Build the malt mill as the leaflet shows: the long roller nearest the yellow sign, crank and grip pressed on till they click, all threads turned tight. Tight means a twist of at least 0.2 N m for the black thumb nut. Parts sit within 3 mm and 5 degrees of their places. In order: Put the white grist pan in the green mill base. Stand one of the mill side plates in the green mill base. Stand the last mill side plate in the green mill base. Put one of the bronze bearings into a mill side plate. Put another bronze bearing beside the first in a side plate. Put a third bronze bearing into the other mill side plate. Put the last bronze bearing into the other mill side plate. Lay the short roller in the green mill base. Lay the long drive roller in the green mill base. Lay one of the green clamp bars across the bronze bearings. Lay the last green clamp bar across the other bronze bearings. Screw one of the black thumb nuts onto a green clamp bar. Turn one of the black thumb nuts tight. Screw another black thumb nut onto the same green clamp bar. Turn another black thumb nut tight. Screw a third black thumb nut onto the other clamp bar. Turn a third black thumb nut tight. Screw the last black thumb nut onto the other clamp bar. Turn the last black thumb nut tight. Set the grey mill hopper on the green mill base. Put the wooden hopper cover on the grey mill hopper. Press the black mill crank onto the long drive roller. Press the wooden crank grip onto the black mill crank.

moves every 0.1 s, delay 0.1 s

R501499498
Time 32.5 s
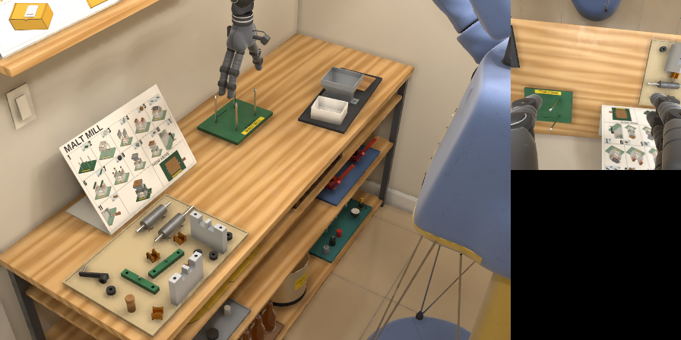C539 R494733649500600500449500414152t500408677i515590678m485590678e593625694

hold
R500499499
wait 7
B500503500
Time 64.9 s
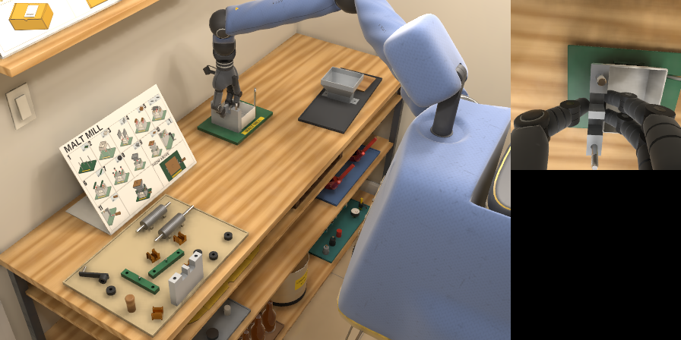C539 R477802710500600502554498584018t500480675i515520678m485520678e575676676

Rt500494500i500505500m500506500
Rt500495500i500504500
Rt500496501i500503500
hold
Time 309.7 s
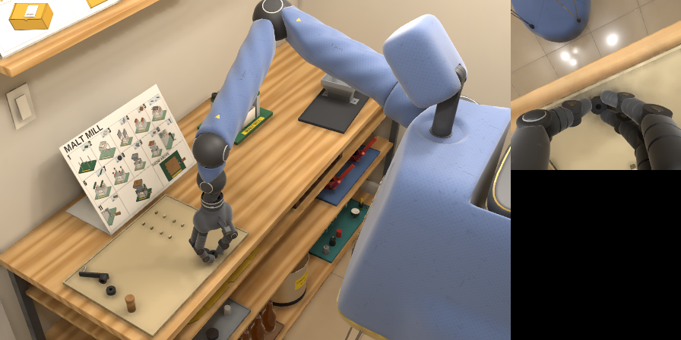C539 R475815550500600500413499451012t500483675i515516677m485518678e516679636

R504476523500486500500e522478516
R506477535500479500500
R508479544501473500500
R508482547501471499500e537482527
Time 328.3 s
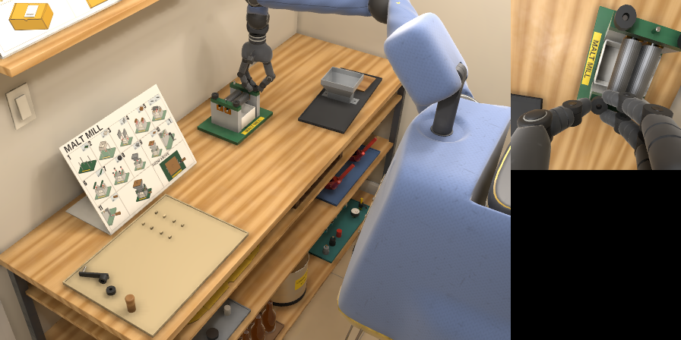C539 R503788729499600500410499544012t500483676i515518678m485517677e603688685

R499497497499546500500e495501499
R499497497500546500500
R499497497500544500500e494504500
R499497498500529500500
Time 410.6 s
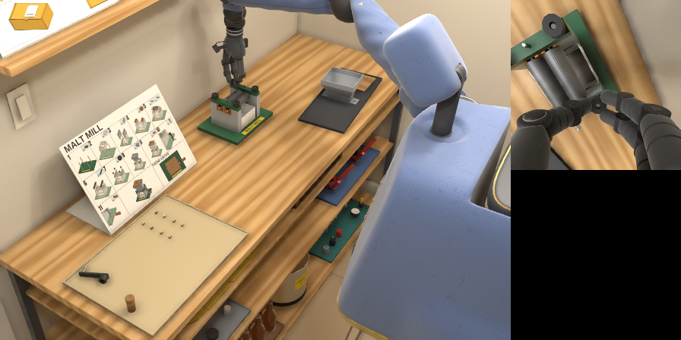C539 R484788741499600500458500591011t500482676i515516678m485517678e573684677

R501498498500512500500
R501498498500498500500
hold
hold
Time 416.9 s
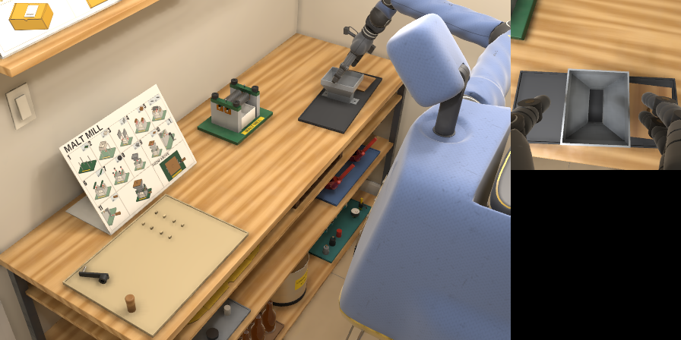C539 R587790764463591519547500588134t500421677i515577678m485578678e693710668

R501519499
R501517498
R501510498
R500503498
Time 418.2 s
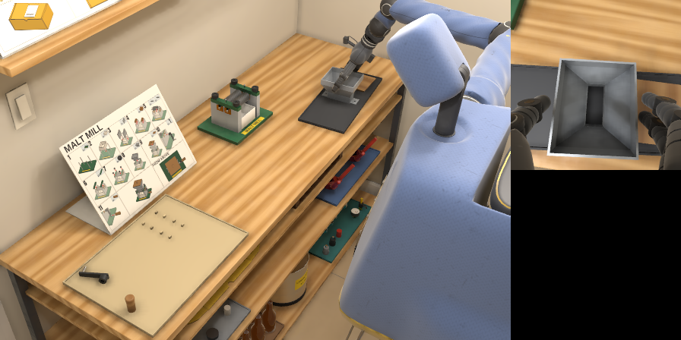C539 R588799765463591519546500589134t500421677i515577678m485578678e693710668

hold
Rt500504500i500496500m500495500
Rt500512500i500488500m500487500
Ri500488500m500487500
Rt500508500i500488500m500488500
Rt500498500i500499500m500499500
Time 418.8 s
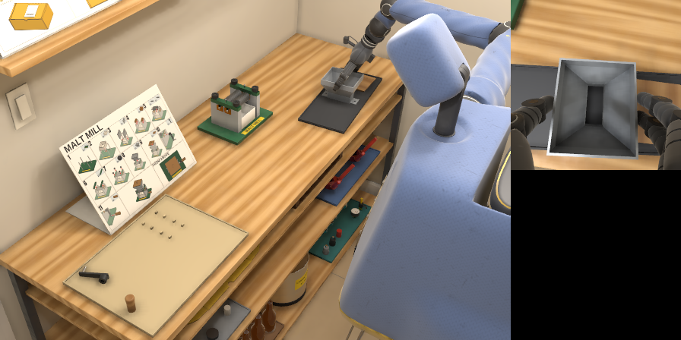C539 R588799765463591519546500589114t500430677i515567678m485567678e693710668

Rt500503501i500494501m500493501
Rt500515502i500487501m500486501
Rt500525502i500481501m500480501
R500497498t500524501
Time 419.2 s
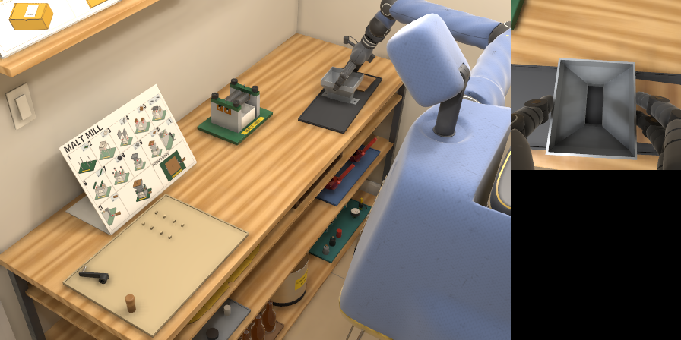C539 R588799765463591519546500589111t500430677i515564678m485564678e693710668

R500492498t500528499i500478499m500477499
R498485498
R494471497500498500500m500476499
R488460494500495499500t500527499m500477499
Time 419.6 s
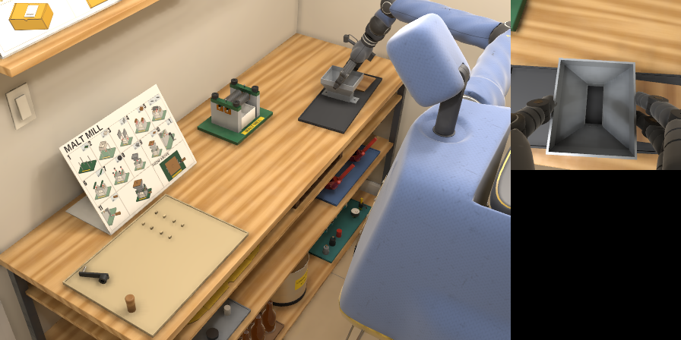C539 R588797765462591519546500589110t500431677i515563678m485563678e693710668

R476453490500490497500
R464452485500486496500
R454456482500482496500
R450463480500480496500
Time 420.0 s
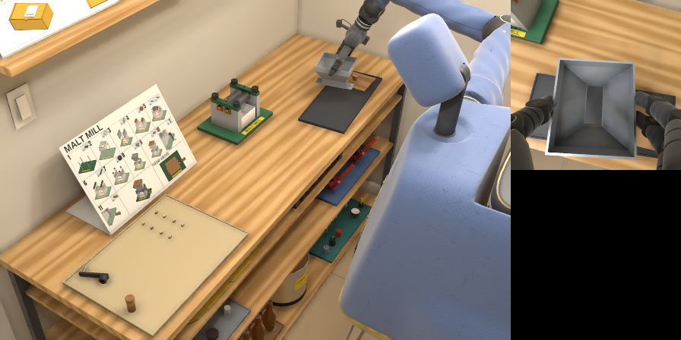C539 R578779761463592514533499594110t500431677i515563678m485563678e686706672

R447469479500478497500e454471518
R446474478501477498500e455471516
R441475476503475500500e456473514
R441479475504476502500e461479511
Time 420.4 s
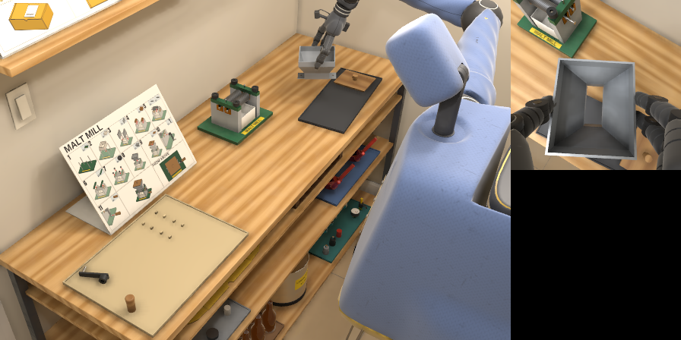C539 R556767753464593504503497600110t500431677i515563678m485563678e670696679

R446487477504477505500e469487508
R446488477505477507500e474490506
R445491477507477508500
R445493477507477508500
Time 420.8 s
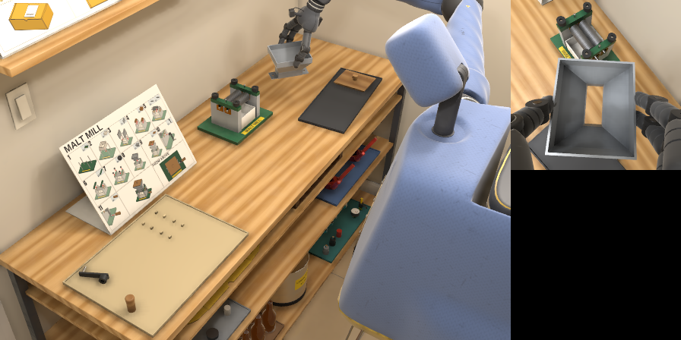C539 R531760743459591496468489594110t500431677i515563678m485563678e656688682

R445496477506476507500
R445497478505477505500
R450500480501480501500
R457502483498483496500
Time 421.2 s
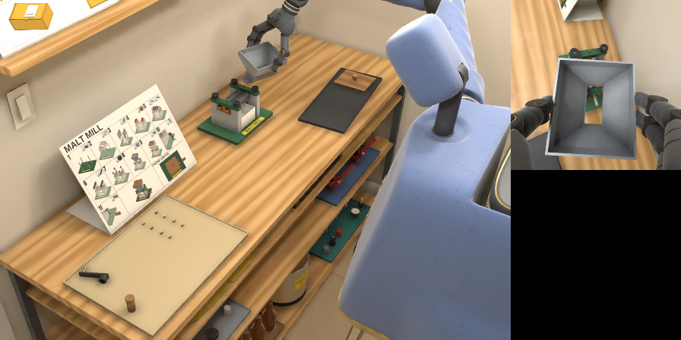C539 R507759733454588488439478576110t500431677i515563678m485563678e641685684

R462503485496485494500
R471504488495488493500
R478504491494491492500
R483505492494493492500
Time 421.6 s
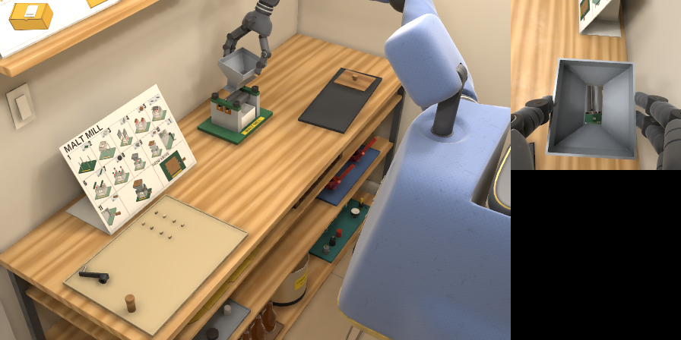C539 R491761727465590474421487561110t500431677i515563678m485563678e612679684

R487506494495496493500e438494488
R493505496497498496500e456494490
R498501497499499498500e473495493
Re484498496
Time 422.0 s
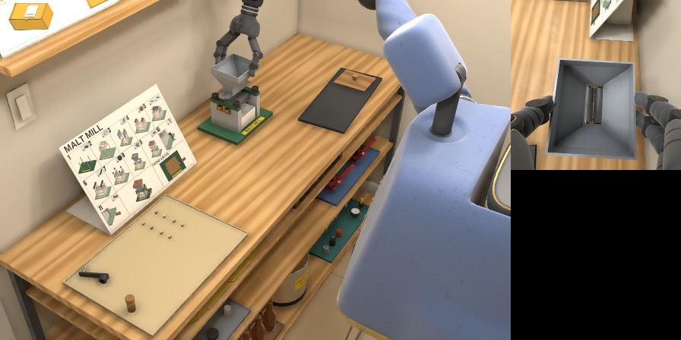C539 R485765724476590464417500555110t500431677i515563678m485563678e590675680

R501498498
hold
R500499498
hold
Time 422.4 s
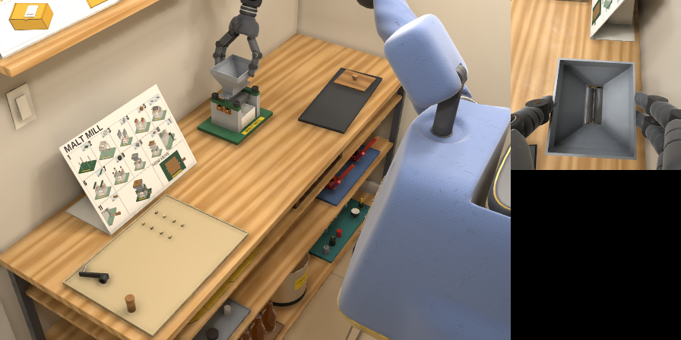C539 R485765724477590464416500555110t500431677i515563678m485563678e589674679

hold
hold
R502498497
hold
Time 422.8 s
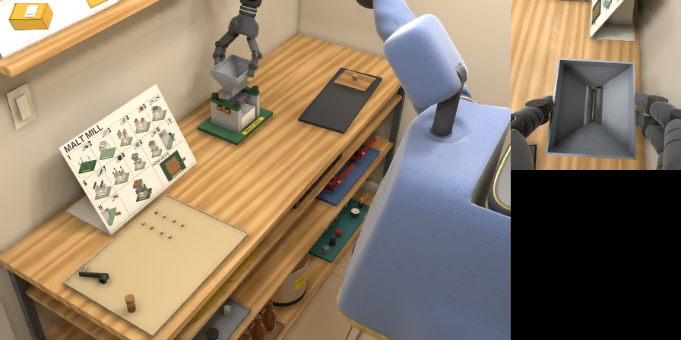C539 R485765724477591464416500555110t500431677i515563678m485563678e588674679

hold
hold
hold
R501500498500499499500
R501503499e486502497
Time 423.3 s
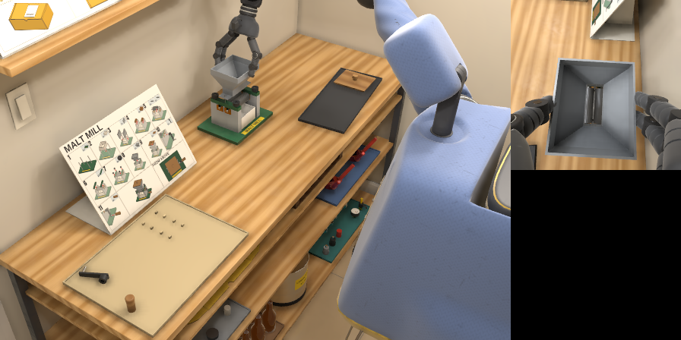C539 R485765724477591464416500555110t500431677i515563678m485563678e589674680

R501504499e487499497
R502503499e491500498
R501501498e492503499
R501499499e493503499
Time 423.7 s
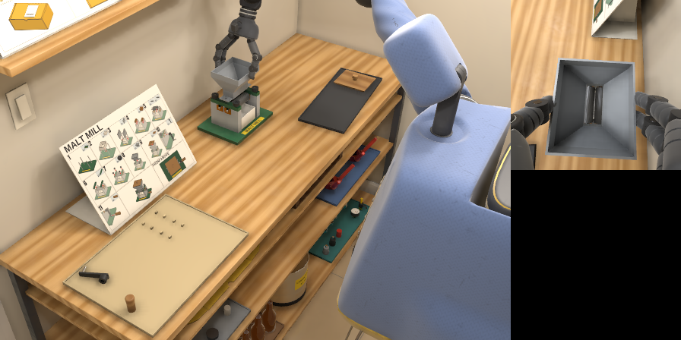C539 R485767724478591464416501554110t500431677i515563678m485563678e587673679

Re491502498
R500498499
hold
R500498497
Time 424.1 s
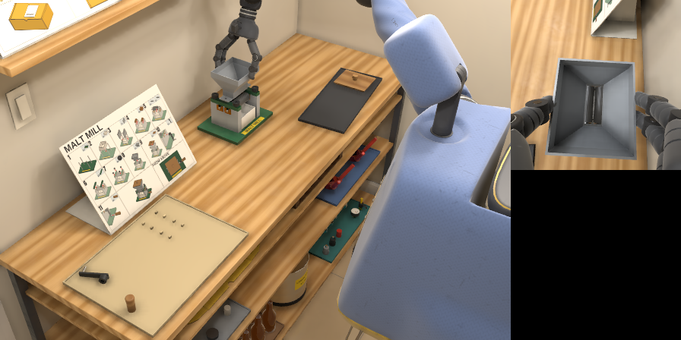C539 R485768725478591464416501554110t500431677i515563678m485563678e587672679

R500498496
hold
R501498497
R502498497
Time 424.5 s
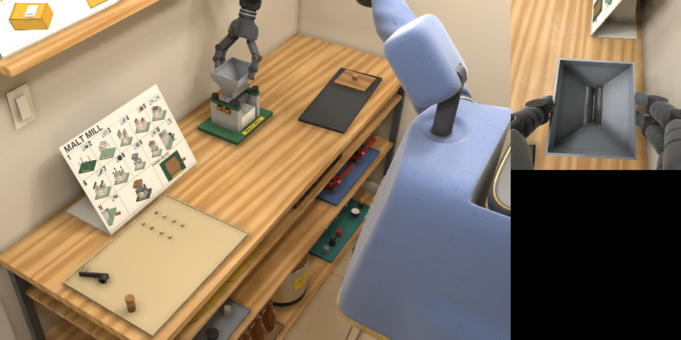C539 R485768724478591464416501554110t500431677i515563678m485563678e587672679

R503498498
hold
R502499499499501500500
R501499499
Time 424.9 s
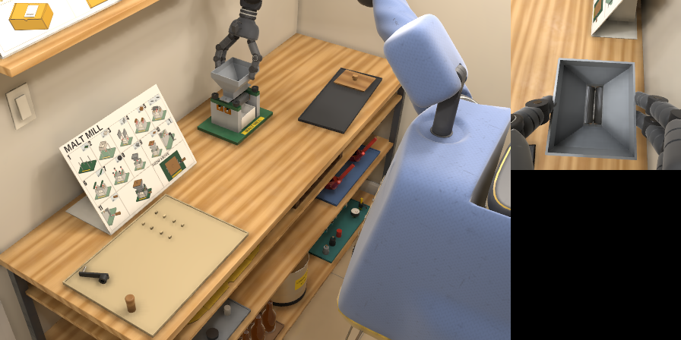C539 R485768724478591464416501554110t500431677i515563678m485563678e588672679

R501499499
hold
R500500497
R500502497
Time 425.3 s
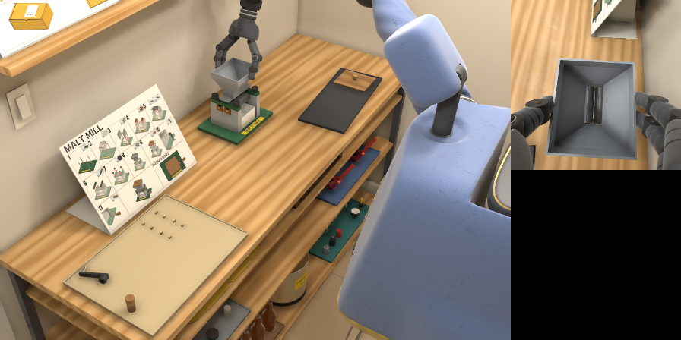C539 R485768725477590464416501555110t500431677i515563678m485563678e588673679

R501503497
R501504498
R501503498
hold
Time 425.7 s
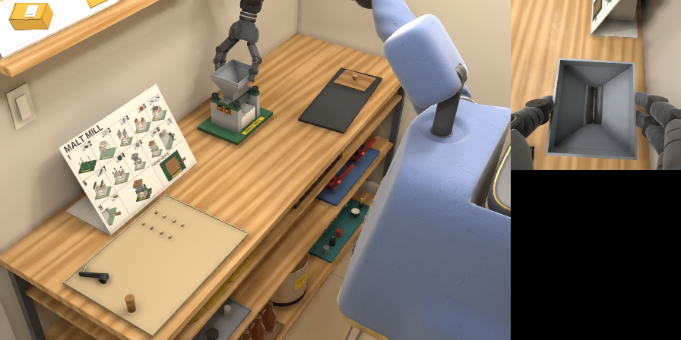C539 R485770725477590464416501555110t500431677i515563678m485563678e588674679

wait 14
Rt500516501i500488500m500487500
Rt500503500i500498500m500498500
Rt500499500i500501500m500501500
Rt500498500i500502500m500502500
Rt500497500i500503500m500503500
Rt500495500i500506500m500506500
Rt500494500i500509500m500509500
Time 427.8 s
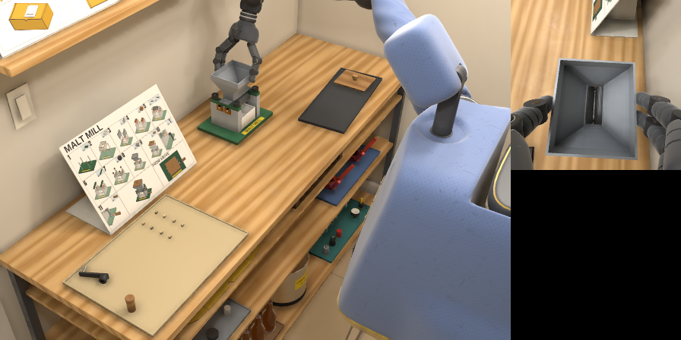C539 R485770724477590464416501555116t500428676i515566678m485566678e588674679

Rt500497500i500507500m500507500
hold
Rt500501500i500501500m500501500
hold
hold
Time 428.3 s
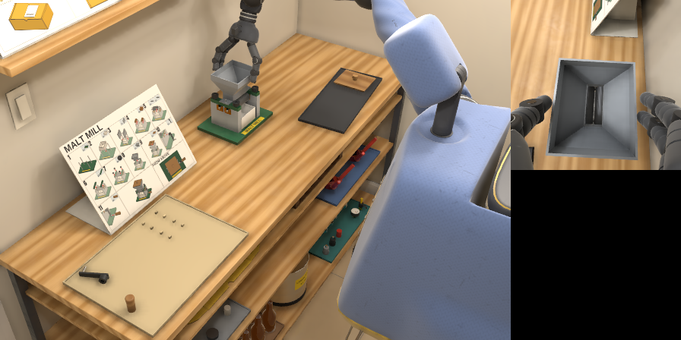C539 R485770724477590464416501555128t500424676i515574678m485575678e588674679

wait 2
R501496498
R501492498
R501484498
R501475497
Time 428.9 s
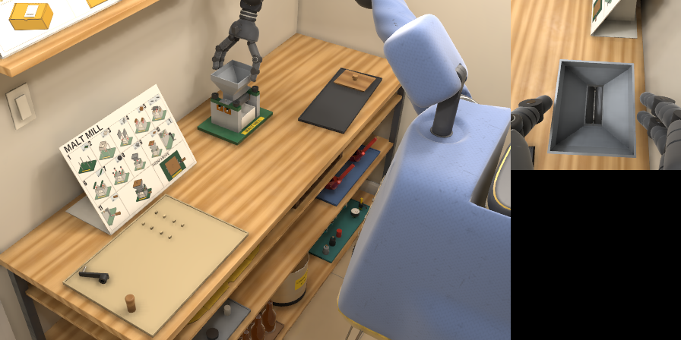C539 R485769725477590464416501555128t500424676i515574678m485575678e588674679

R500471497
R500476498
R500486498
hold
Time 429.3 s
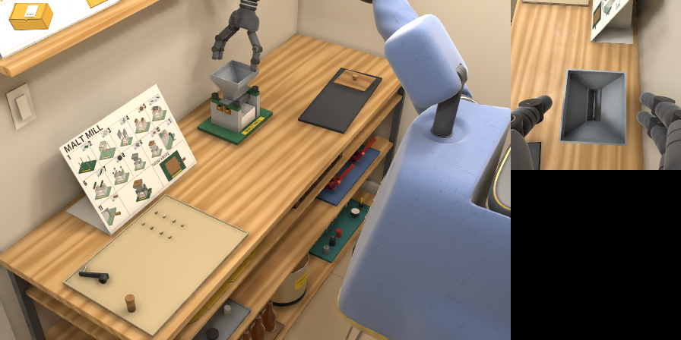C539 R485759724477590464416501555128t500424676i515575678m485575678e587669678

R501498498
hold
hold
hold
hold
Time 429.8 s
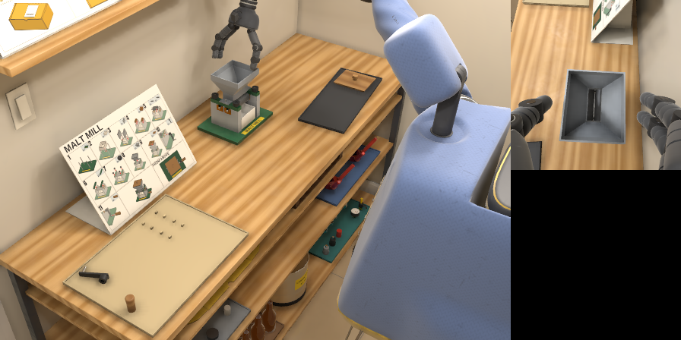C539 R485758725477590464416501555128t500424676i515575678m485575678e586668677

R500498497
hold
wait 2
R502496502501500500500t500507500i500494500m500493500e489495496
R506494509502500500500t500513500i500488500m500487500e487492495
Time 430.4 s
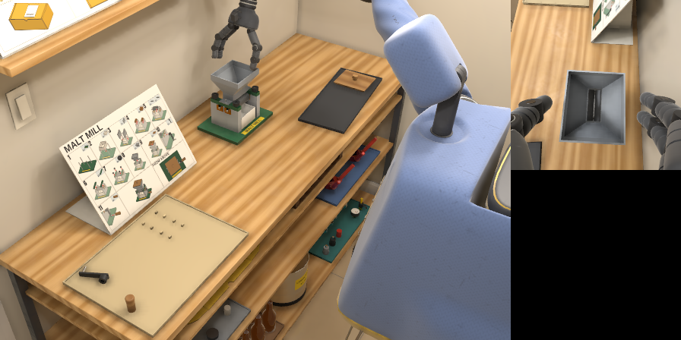C539 R485758724477590464416501555128t500424676i515575678m485575678e586668677

R512495521504500499500i500488500m500487500e485494494
R519501533506500498500t500507500i500488500m500487500e483499494
R526506544508500498500t500504500i500488500m500487500e482505496
R533511550510501497500t500504500i500488500m500487500e485514500
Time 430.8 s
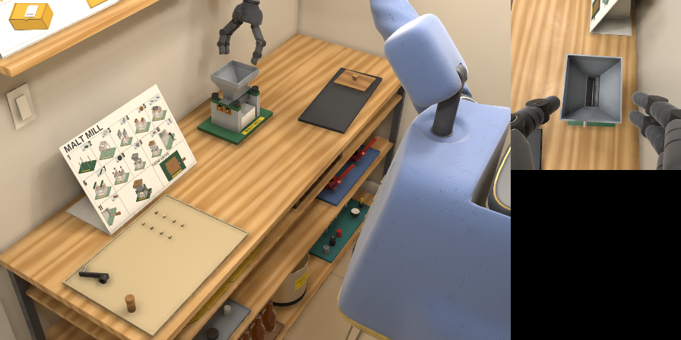C539 R490757734479592468416499555102t500436676i515561678m485560678e583664675

R537515551511501496500t500507500i500488500m500488500e489517502
R540516548511500496500t500509500i500488500m500488500e490519503
R542517546511500496500t500509500i500488500m500488500e495523505
R545519543511501495500t500509500i500488500m500488500e500525507
